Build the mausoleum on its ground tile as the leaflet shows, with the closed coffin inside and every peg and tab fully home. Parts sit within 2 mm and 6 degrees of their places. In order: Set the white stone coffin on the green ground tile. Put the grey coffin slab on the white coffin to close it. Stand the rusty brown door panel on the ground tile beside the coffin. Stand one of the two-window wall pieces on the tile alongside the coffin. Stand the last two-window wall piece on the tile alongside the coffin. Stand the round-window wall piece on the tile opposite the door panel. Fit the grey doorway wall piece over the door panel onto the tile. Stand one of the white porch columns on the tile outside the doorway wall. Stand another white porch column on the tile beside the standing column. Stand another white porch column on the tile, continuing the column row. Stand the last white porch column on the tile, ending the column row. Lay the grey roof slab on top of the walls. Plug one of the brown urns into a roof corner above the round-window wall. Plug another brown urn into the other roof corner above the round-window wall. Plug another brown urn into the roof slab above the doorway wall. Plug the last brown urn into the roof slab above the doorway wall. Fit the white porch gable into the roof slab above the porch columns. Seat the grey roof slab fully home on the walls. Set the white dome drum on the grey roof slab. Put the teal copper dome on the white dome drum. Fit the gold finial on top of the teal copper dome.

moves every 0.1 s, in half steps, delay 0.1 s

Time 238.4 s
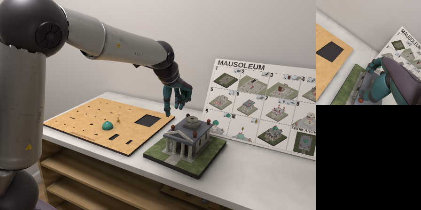C524 R510589445500600500554500584056t515511624i524582625m507583625r490540566l478539559e451510350

R359528552500496500500
R359528552
R358528550500496500500
R358528550
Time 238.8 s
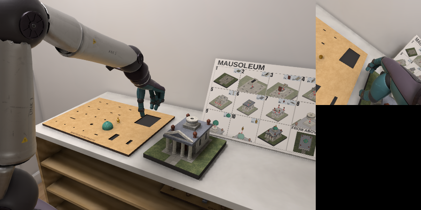C524 R491593452500600500553500585056t515511624i524582625m507583625r490540566l478539559e445509352

R359528552e484498524
R359528552500496500500
R365532550
R374540546
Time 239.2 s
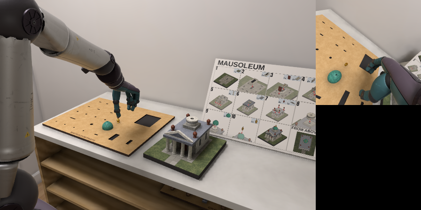C524 R466598461500600500551500586056t515511624i524582625m507583625r490540566l478539559e441508357

R398548536503498501500
R432552524
R464542513
R484526504
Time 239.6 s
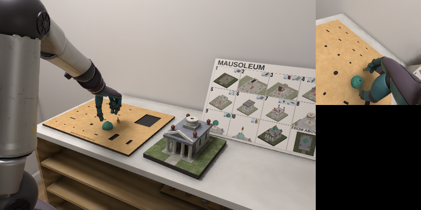C524 R452606466500600500551500586056t515511624i524582625m507583625r490540566l478539559e442509364

R494512500500500500500
hold
hold
hold
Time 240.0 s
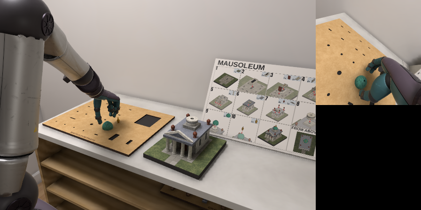C524 R452608467500600500551500586056t515511624i524582625m507583625r490540566l478539559e442510365

hold
hold
R500498496
R502498495
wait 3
R502508499
R502520499
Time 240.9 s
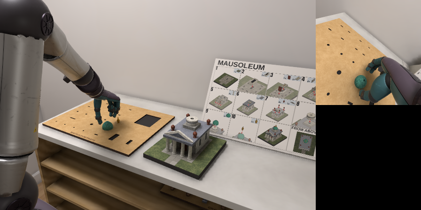C524 R452608466500600500550500586056t515511624i524582625m507583625r490540566l478539559e442510365

R502532499
R499536498
R499534498
R499530498
